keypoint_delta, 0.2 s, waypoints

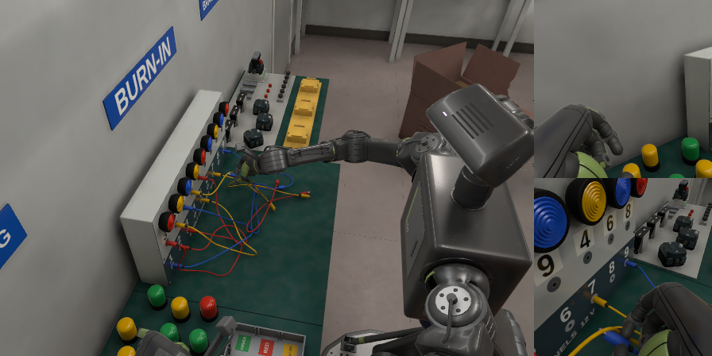R -97 914 1009, -56 83 -3, -1 2 100, 0, tips 19 35 106, 18 56 108, 6 45 63, -10 42 56, -22 42 51. L -194 792 391, -12 83 54, 91 31 -27, 10, tips 18 -30 106, 18 -65 108, 6 -44 74, -10 -40 67, -21 -39 59. Base. Camera 1030, 0 67 74, 100 -1 0

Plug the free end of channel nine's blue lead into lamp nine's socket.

R481492500486492529495491537t501517490i504484489m500500501r500499501l501499501 L501500500502501499494499501t500501500i500499500m500500501r500500500l500499500
